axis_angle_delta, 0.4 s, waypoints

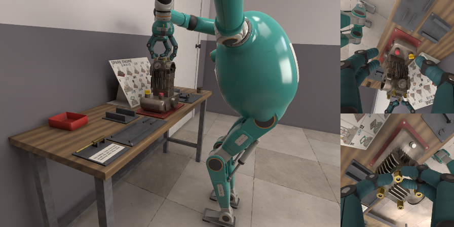R 471 77 976, 0 0 -100, -72 -70 0, 12, tips 0 -15 129, 12 13 130, -12 14 131. L 327 326 1003, 11 -24 -97, 91 42 0, 63, tips 0 41 145, 12 -39 147, -12 -39 147. Base. Camera -89 1158 1063, 38 -86 -33, -91 -42 4

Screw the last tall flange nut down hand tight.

right position: -0.1 -0.1 0.0; rotation: -0.08 -0.14 -0.99 3.1; gripper: 0.2; thumb: 0.0 0.5 0.0; index: 0.0 -0.4 0.1; middle: 0.0 -0.5 0.0
left position: 0.0 0.0 0.0; gripper: 6.3; thumb: 0.0 0.0 0.0; index: 0.0 -0.1 0.0; middle: 0.0 0.0 0.0
base: 0.0 0.0 0.0
